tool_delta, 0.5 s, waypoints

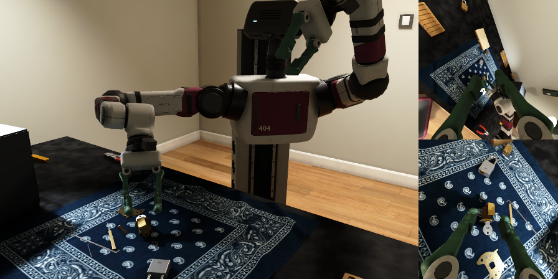R -145 372 691, 9 79 -61, -99 0 -15, 43. L 151 65 690, -52 65 -56, -52 -76 -40, 28. Camera 427, 0 30 95, 100 1 0

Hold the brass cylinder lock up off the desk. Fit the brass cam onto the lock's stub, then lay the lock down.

R534487465500501500500 L501500500500501501500
